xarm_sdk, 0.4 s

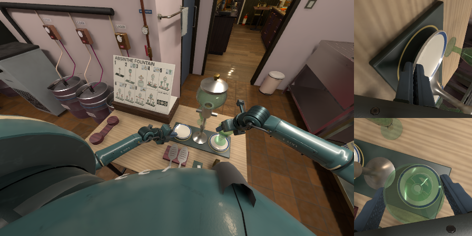R 521 -81 159, 38 23 -90, 52 -86 0, 77. L 470 178 36, 61 -46 -64, 52 -38 77, 3. Base. Head 20 49. Camera 103 27 642, 62 23 -75, 35 -94 0
right.set_servo_cartesian([520.9, -81.5, 158.6, -179.9, -26.1, 31.0])
right.set_gripper_position(596)
left.set_servo_cartesian([470.3, 177.8, 36.1, 130.0, 0.3, 53.4])
left.set_gripper_position(24)
base.move(0.0, 0.0, 0.0)
head.move(20.4, 48.7)

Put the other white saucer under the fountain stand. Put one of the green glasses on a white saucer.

right.set_servo_cartesian([520.7, -81.6, 159.3, -179.9, -26.2, 31.0])
right.set_gripper_position(564)
left.set_servo_cartesian([470.1, 178.2, 33.7, 130.0, 0.2, 53.4])
left.set_gripper_position(109)
